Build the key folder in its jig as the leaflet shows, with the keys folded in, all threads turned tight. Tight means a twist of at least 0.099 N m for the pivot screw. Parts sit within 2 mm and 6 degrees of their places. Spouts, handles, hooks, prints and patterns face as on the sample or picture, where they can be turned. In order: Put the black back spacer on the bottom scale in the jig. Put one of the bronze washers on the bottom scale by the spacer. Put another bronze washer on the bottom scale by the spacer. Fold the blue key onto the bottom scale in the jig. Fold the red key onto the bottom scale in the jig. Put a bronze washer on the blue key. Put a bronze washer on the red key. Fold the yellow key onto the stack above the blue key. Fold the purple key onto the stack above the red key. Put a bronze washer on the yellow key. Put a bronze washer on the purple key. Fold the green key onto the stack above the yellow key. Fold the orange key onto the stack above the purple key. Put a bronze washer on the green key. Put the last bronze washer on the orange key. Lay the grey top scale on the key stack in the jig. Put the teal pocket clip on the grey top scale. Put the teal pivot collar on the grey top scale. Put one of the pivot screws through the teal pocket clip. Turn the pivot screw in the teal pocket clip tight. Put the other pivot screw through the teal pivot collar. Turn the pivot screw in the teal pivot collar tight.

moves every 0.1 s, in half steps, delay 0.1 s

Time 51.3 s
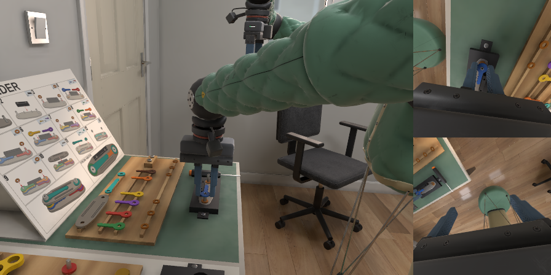C519 R540520482500600500533500594110e574483602 L508583402500600500400500509021e564488296

L503506501
L503506501
L503506501
L503506501
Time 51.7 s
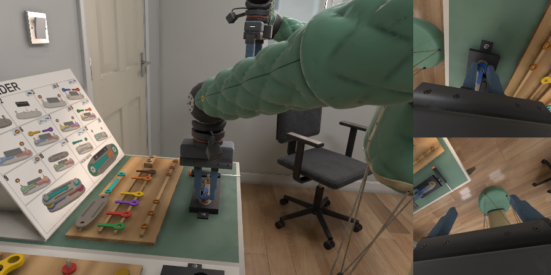C519 R540520482500600500533500594110e574483602 L508585402500600500400500508021e563488296

L503506501
hold
L502498499
hold
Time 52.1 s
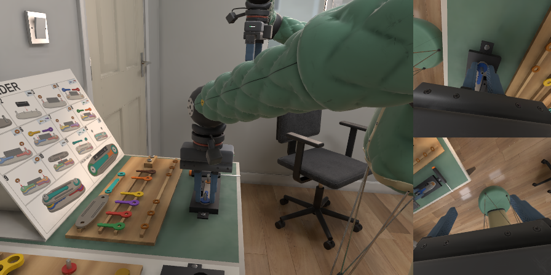C519 R540520482500600500533500594110e574483602 L508586402500600500400500508021e563488296

hold
L503498501500500500510
L503498501500500500508
hold
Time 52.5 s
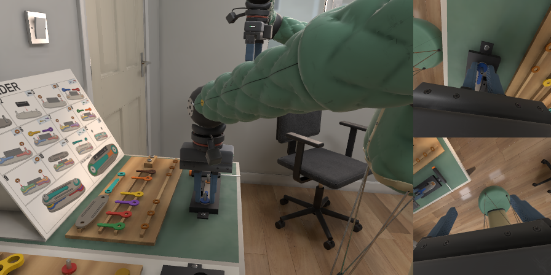C519 R540519482500600500533500594110e574483602 L508586401500600500400500508030e563488296

hold
L503494501
L503488501
L503480501
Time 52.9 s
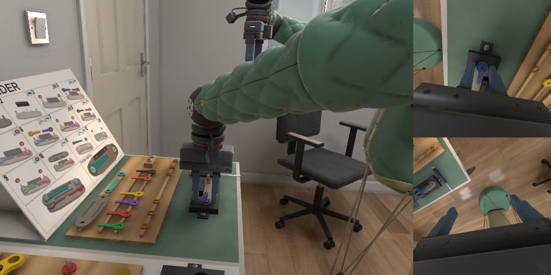C519 R540520482500600500533500594110e574483602 L508586402500600500400500508029e563488296

L503470501
L500464500500502500500
L491468496500512500500
L479476491498528501500
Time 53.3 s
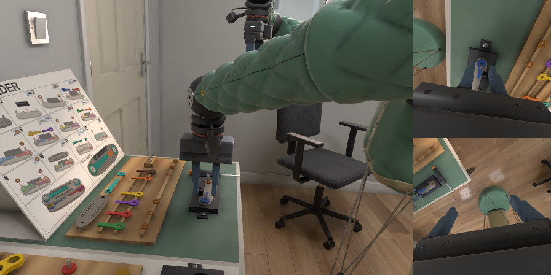C519 R540519482500600500533500594110e574483602 L507580401500600500401500512029e565487295

L454482481498554501500e487496509
L433484472500578500500
L420490465500590500500
L418494464500594500500
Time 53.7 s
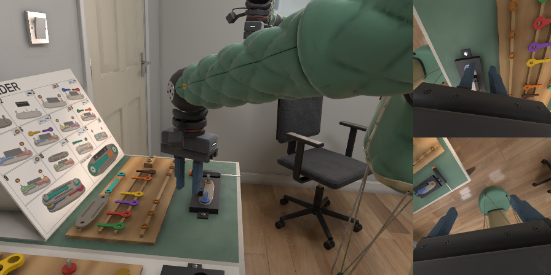C519 R540520482500600500533500594110e574483602 L494577396500600500419500559029e564487296

L420496468498594501500
L420498468498594501500
L421502467501592502500e465496528
L423508466501590502500e466502525
